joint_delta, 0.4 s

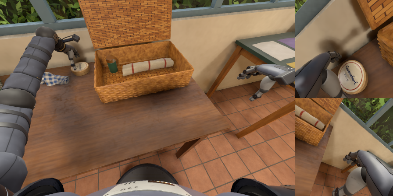R joints 8 56 29 132 62 -96 20, 430 -390 164, 17 0 -98, 98 3 17, 85, tips 15 -3 124, 21 97 125, 4 97 125, -13 97 121, -28 97 106. L joints 69 37 -40 51 43 -71 16, 730 440 71, -2 -1 -100, -96 -26 2, 96, tips 15 23 117, 21 -117 117, 4 -117 119, -13 -117 115, -28 -114 95. Torso joints 579. Base. Head 0 52. Camera 126 0 484, 62 0 -79, 0 -100 0

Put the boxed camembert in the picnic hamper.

R500500500499500500499500i500501500m500500500r500500500l500499500 L496485499463493533488500t500500500i500500500m500500500r500500501l500500500 B500500500
